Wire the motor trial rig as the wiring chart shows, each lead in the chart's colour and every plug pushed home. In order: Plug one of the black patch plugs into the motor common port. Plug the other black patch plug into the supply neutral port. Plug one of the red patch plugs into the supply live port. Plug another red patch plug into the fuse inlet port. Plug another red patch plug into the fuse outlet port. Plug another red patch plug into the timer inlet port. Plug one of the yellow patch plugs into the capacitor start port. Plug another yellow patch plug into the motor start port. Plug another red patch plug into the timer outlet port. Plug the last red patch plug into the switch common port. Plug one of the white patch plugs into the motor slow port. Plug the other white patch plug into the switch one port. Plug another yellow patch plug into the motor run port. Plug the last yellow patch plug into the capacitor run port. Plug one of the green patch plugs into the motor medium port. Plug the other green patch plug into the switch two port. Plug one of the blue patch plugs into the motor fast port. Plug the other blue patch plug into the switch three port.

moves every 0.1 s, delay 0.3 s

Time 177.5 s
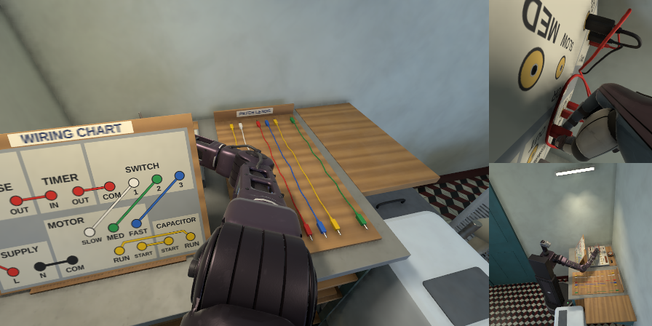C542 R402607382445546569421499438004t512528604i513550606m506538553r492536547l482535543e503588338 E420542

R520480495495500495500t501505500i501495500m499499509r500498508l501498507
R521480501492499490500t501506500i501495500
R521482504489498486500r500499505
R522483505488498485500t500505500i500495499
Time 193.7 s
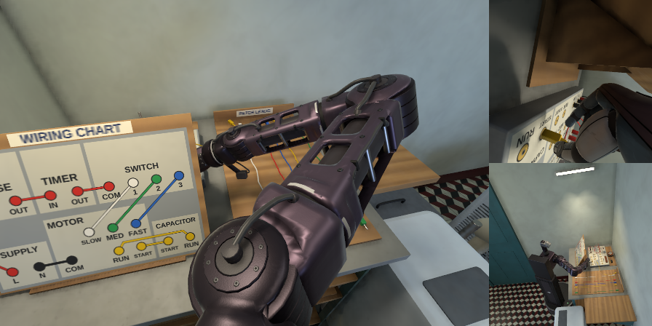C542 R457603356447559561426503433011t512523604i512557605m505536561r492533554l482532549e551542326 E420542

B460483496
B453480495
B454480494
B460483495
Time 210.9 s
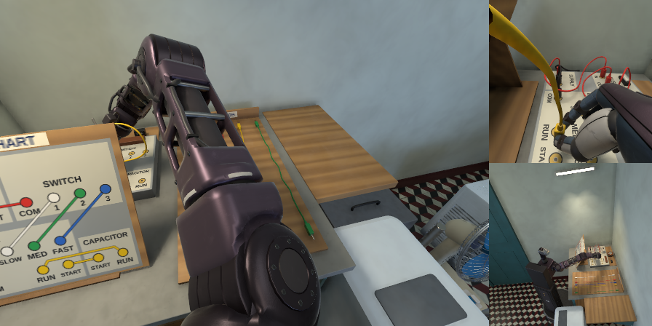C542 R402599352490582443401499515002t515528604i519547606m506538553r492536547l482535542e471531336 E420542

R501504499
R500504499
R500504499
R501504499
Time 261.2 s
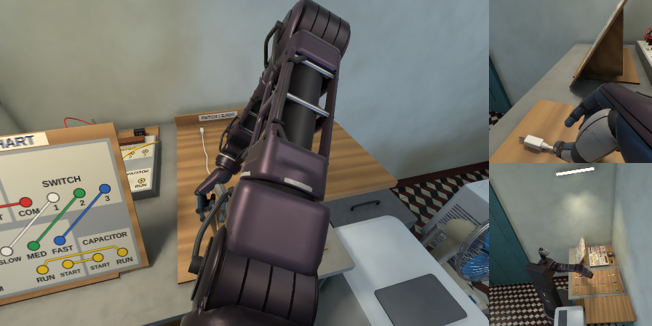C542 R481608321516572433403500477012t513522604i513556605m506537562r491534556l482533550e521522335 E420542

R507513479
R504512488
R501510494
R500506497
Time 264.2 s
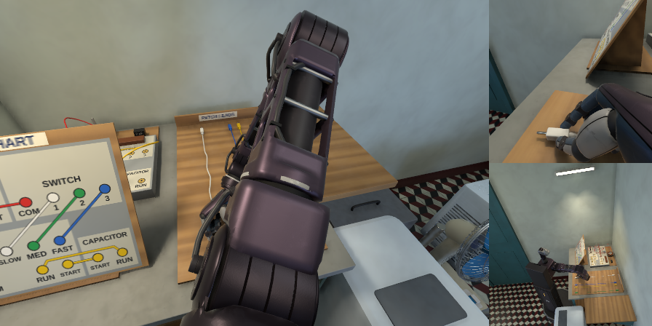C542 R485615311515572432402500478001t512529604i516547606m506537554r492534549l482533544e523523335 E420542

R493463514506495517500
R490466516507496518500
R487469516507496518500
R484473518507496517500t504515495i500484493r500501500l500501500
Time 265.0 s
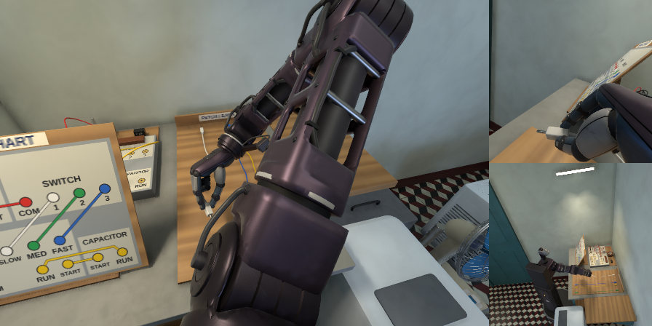C542 R477590323489583446412467466002t514528604i514547606m506538552r492535547l482534543e534515326 E420542

R476481522510498517500
R475483521510498516500t500515495
R474484520511498516500
R471486519511498516500
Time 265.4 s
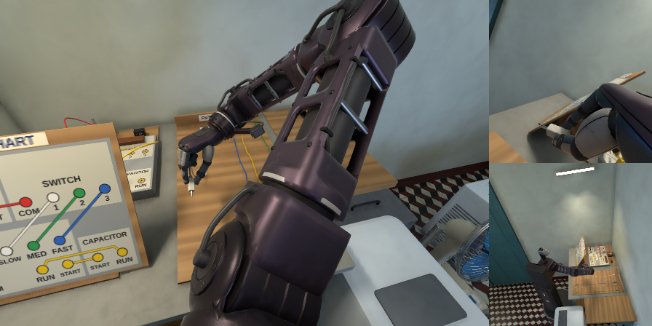C542 R468582332471585456423452457002t516528604i515547606m506538552r491536547l482535543e536520328 E420542

R468488519512499515500
R464490518513499514500
R461491518514499514500
R458492518514499514500
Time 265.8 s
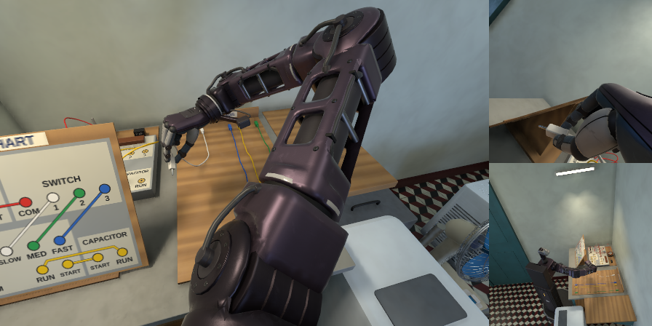C542 R457576341454582467437443447002t516528604i515547606m506538552r491536547l482535543e534526332 E420542

R456492518515499513500
R454492518516499511500
R452492518517498510500
R449497516517498508500t499515495
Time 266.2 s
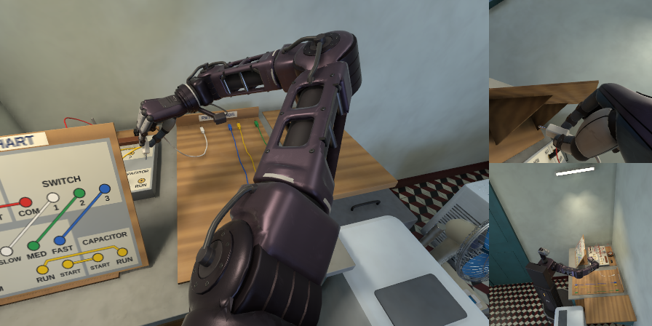C542 R440572350439577481449444435002t516528604i515547606m506538552r491536547l482535543e527534338 E420542

R447503511517498507500
R446510505517498505500
R448516499516498503500e451554505
R449521496515497501500e448543498
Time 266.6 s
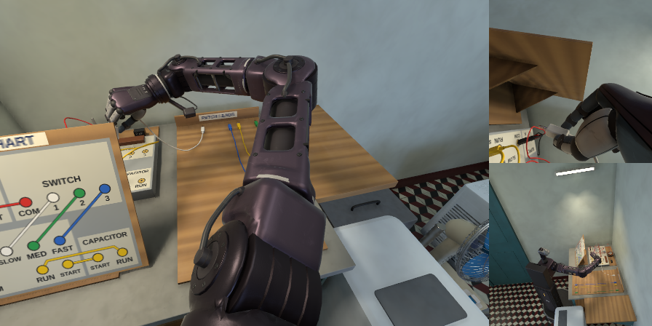C542 R420570357430571496458454421002t515528604i515547606m506538552r491536547l482535543e512547344 E420542

R449523493514497500500
R454529492512497499500
R462534492510497499500
R473536494506499499500
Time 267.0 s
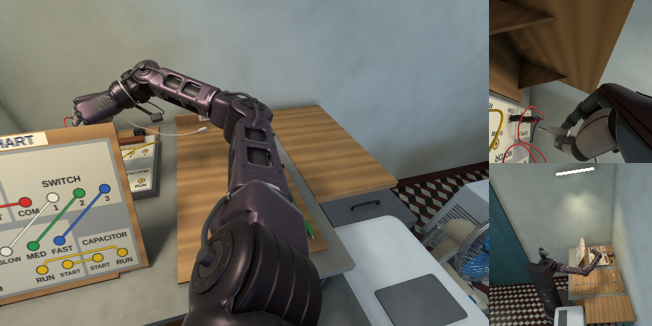C542 R399577358427568507464471411002t514528604i515547606m506538552r491536547l482535543e492565344 E420542

R482535495
R488531497
R492525497501500500500
R496514498
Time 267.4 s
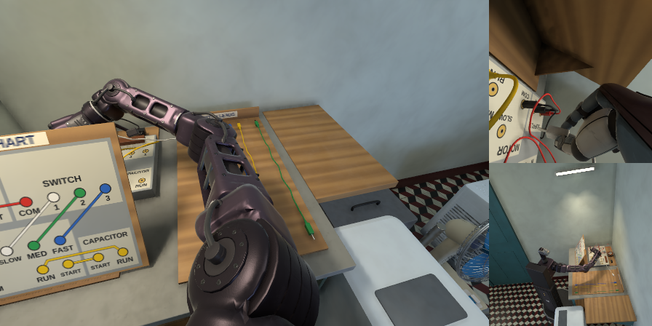C542 R385591356427567512466481408002t514528604i515547606m506538552r491536547l482535543e480572341 E420542

R499505498
hold
hold
hold
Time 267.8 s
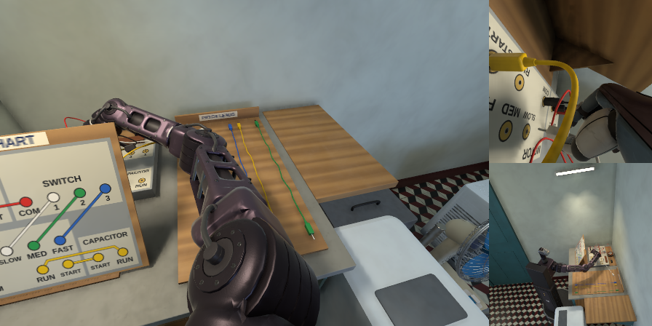C542 R382599355427567513466481408002t514528604i515547606m506538552r491536547l482535543e477575339 E420542

hold
hold
R502498499t502515495
hold
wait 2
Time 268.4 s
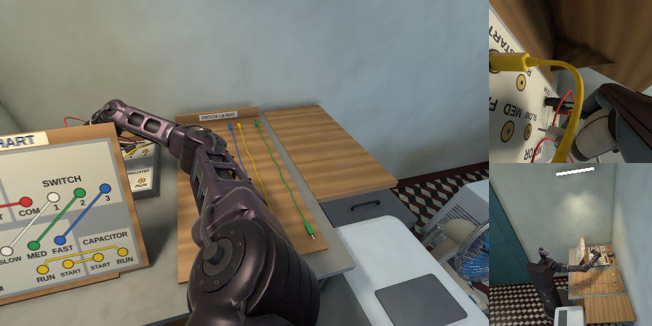C542 R382599355427567513466482408002t514528604i515547606m506538552r491536547l482535543e477575339 E420542

R501499498504500499500
R501498498508500498500
R501498498510500497500
R501498498510500497500
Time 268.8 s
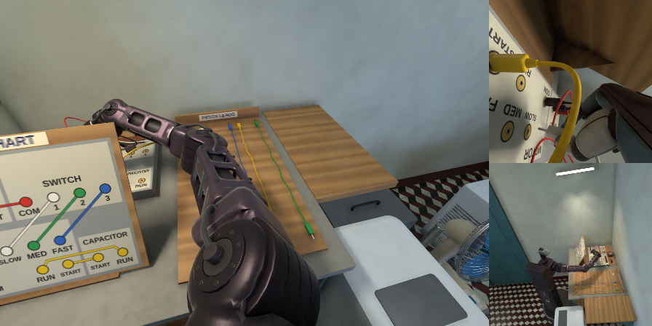C542 R382599355427567514466483407002t515528604i515547606m506538552r491536547l482535543e478575339 E420542

hold
R500499498
R500500499501500500500
hold
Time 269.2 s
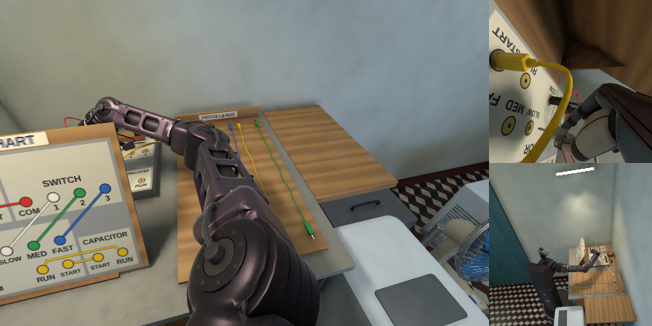C542 R383599355430568522466496406002t515528604i515547606m506538552r491536547l482535543e479573340 E420542

R501499499
hold
R501501499
R500505500
R500507500
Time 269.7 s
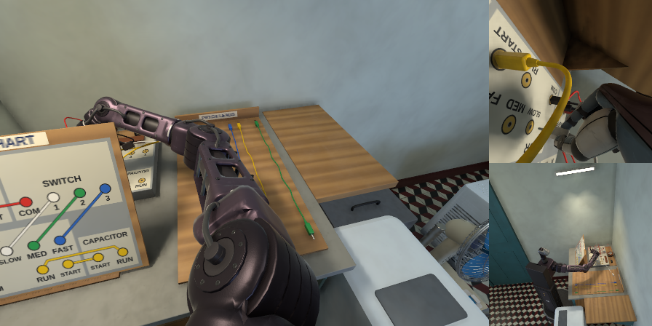C542 R383599355430567523466497406002t515528604i515547606m506538552r491536547l482535543e479573340 E420542

R500506499
R501505498
R501505498
R501504499
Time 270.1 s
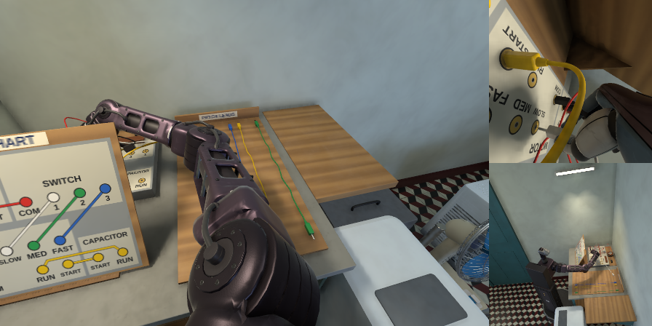C542 R383601355430567523466496406002t515528604i515547606m506538552r491536547l482535543e479574340 E420542

R500503499
R500503499
hold
hold
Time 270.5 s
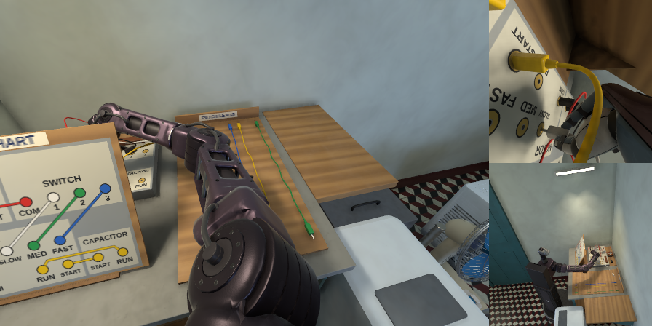C542 R383603355430567523466496406002t515528604i515547606m506538552r491536547l482535543e479575340 E420542

hold
R500503500t504523490i503478489m500500501
R499505500t504528486i504473485
R499507500i505472485
R500507500t504528486
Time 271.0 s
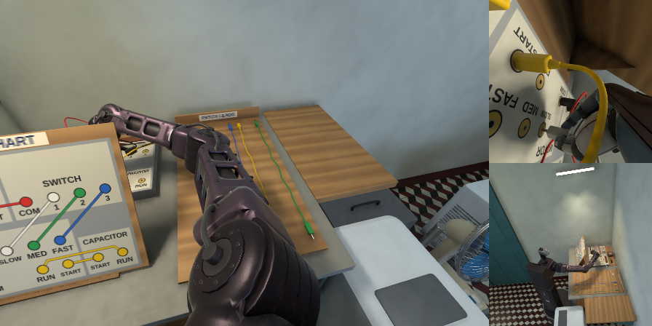C542 R383603355430567523466496406002t514528604i515547606m506538552r491536547l482535543e479575340 E420542

R501509500
R500511500
R500512501
R500512501
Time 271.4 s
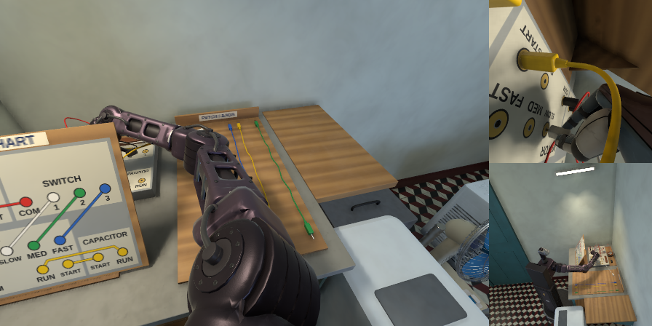C542 R382605356429567523466496406000t514530604i513548606m506538553r491536547l482535543e478576340 E420542

R500510501
Rt506525488i507470484m500500499
hold
hold
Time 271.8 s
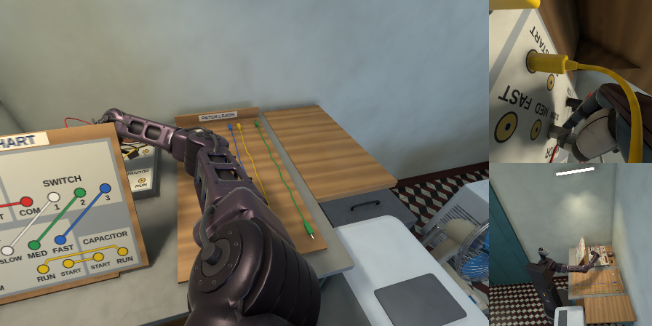C542 R382607356429567523466496406000t512531603i513549606m506538553r491536547l482535543e478577340 E420542

R500503500500500499500t503513495i503484494
R501499499t500501500i500499500m500500501
R501498498500500500500t500498500i500502500
R502498498t500496500i500504500
R508495496t500492500i499508499m500500502r500500501l500500501
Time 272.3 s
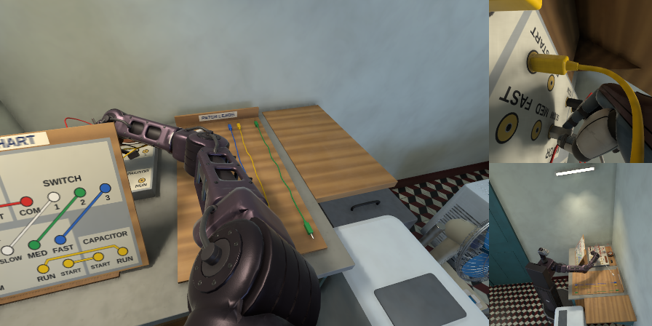C542 R383606356429567523466496406001t512530603i513550606m506538552r491536547l482535543e479576340 E420542

R515489494t501492500i500507498m500497504r501497503l500500503
R514478495t501496501i500504499m500499503r500498505l500499503
R509467496i500500499m500498504r500499503l501498505
R505458497m499500505r500500502l500499502
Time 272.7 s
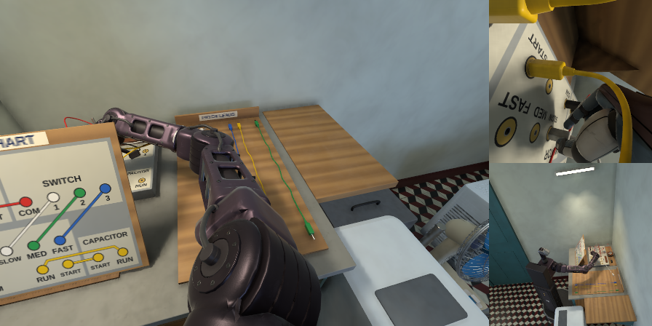C542 R386605355429567523466496406011t512524604i512557606m506537555r491535548l481535544e484575341 E420542

R506455498i500498500m499500505r500500502
R512460503l500500501
R519467507r500500502
R526467513501502501500r500500502
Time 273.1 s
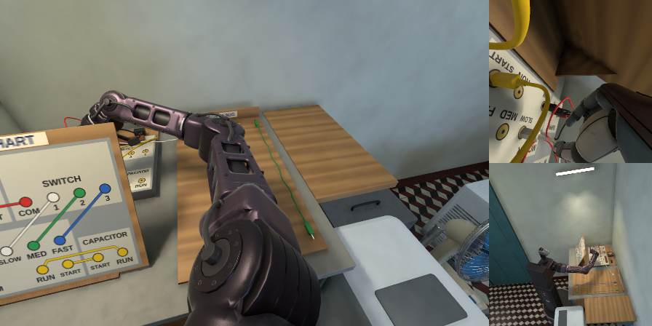C542 R389589354429567523466496406011t513523604i513557605m505536560r492534552l481533547e487568343 E420542

R530464517502504503500l501500501
R533465520503508507500r500500502
R534469523504512509500
R533477525504515511500m500500501l500500501
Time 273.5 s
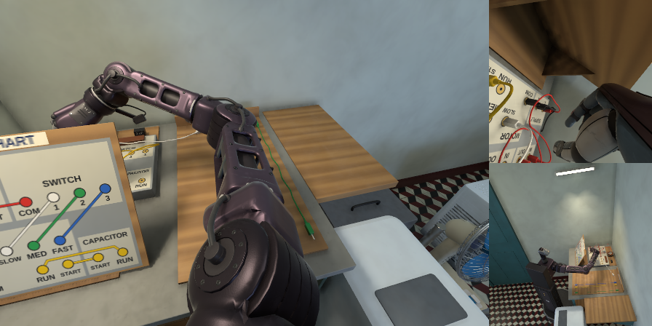C542 R398575359429565526463496407011t513523604i513556605m505536562r492534554l482533549e495561345 E420542

R532484526503516511500
R532493529502517510500
R532500531501517509500
R531507532500518509500
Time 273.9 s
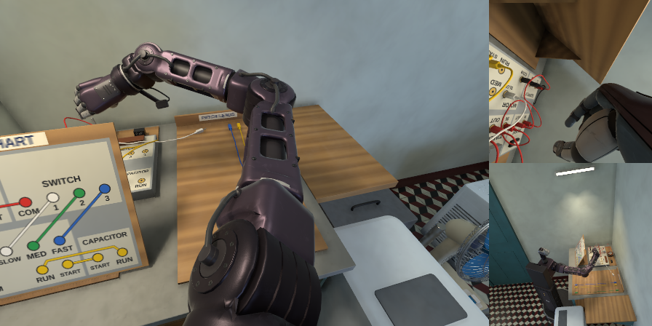C542 R412565369427553543447494416011t513523605i513556605m505536562r492534555l482533550e514547344 E420542

R529511531499518508500
R528515531498518507500
R526518530497518506500
R525521530496519506500
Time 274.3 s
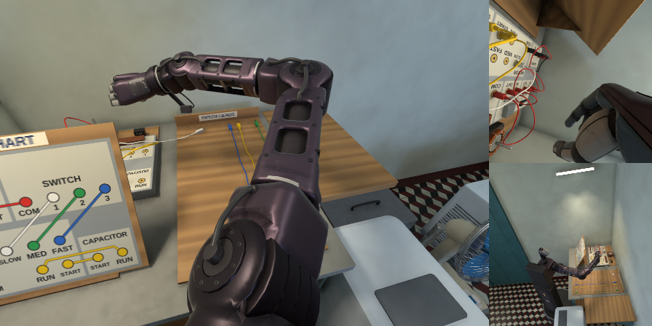C542 R425567383434544560429487431011t513523605i513556605m505536562r492534555l482533550e526542340 E420542

R524523529496519505500
R522524527495519504500
R520524526495519503500
R519524525494519502500
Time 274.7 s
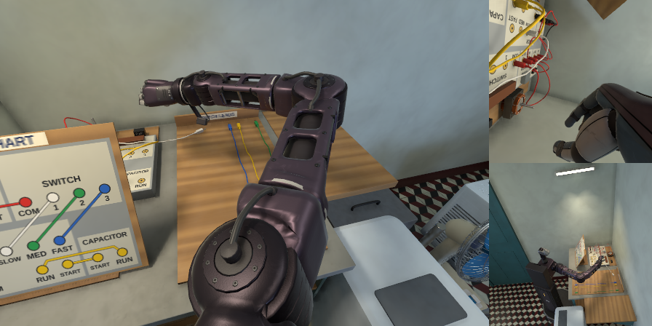C542 R436575397447542574415477453011t513523605i513556605m505536562r492534555l482533550e532549339 E420542

R518523523494518501500
R516523522494519500500
R514521520494519500500
R513519518493519499500
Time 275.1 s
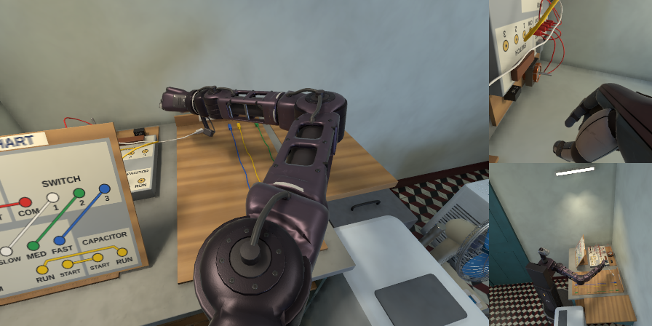C542 R445585408466547581407471479011t513523605i513556605m505536562r492534555l482533550e533555338 E420542

R512518516493518499500
R510516514494518498500
R508514514494519497500
R506512512494519496500
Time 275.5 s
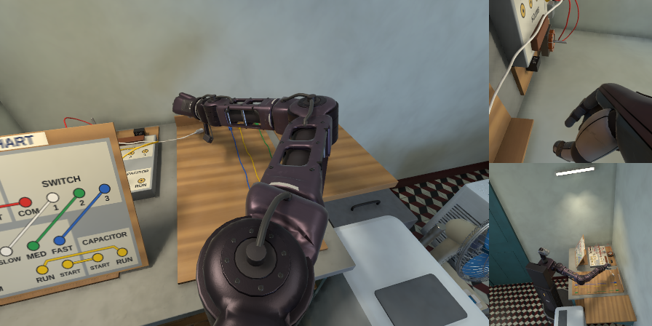C542 R451594416488556582405470506011t513523605i513556605m505536562r492534555l482533550e530556340 E420542

R505511510494519496500
R504509508494518495500
R503507507494518495500
R502505504494518494500
